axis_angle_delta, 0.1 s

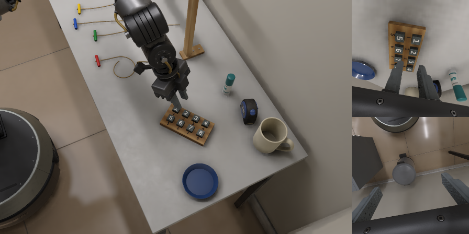R 454 53 1053, 0 0 -100, 0 100 0, 110. L 391 732 861, 29 21 -93, -54 84 2, 26. Camera 802 468 1750, -37 23 -90, 44 90 5

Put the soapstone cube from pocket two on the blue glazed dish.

right position: 0.0 0.0 0.0
left position: 0.0 0.5 -2.4; rotation: 0.13 -0.63 0.77 4.5
